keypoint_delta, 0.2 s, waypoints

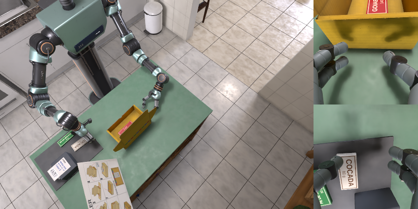R -432 1135 302, 12 99 -7, 68 -14 -72, 65, tips 0 -42 145, 12 41 146, -12 41 146. L -79 1205 506, -46 52 -72, -77 16 61, 50, tips 0 34 146, 12 -33 146, -12 -34 147. Base. Camera 1251, -1 91 41, 100 1 0

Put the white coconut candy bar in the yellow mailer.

R463499481483495514486507504t500500500 L500500500504499498497501503t500500500i500500500m500500500 B500500500
